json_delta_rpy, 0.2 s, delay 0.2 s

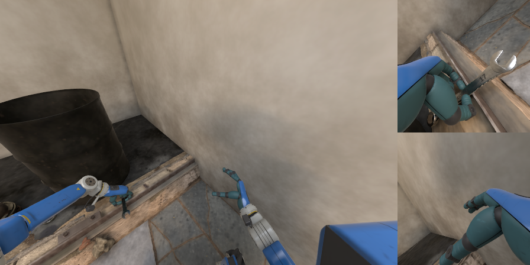R 468 -170 374, 67 73 -14, 74 -62 26, 96, tips 15 -12 123, 21 106 124, 4 106 125. L 575 316 162, -8 1 -100, -45 89 5, 6, tips 17 -30 105, 19 -58 107, 6 -45 63. Base. Head -10 35. Camera 137 -15 884, 81 -14 -57, -18 -98 0

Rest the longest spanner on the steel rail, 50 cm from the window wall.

{"left": {"grip": 0.20, "thumb": {"thumb_x": -1.0, "thumb_y": 7.5, "thumb_z": 2.1}, "index": {"index_x": -2.1, "index_y": -10.9, "index_z": 0.2}, "middle": {"middle_x": 0.0, "middle_y": 1.0, "middle_z": 3.1}}}
